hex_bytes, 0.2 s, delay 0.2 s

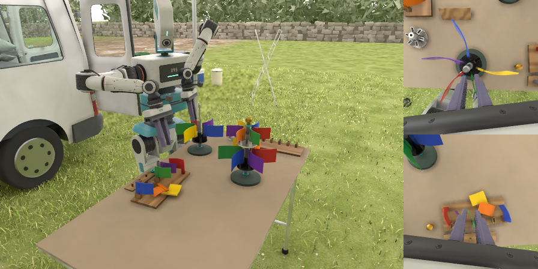R -164 529 1192, 23 96 -19, -64 0 -77, 20. L -51 548 1586, 16 98 -6, -35 0 -94, 20. Base. Camera 1527, 0 38 93, 100 1 0

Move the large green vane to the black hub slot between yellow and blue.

800800800800800800D7F7FD7FF80C800800800D7F800800800
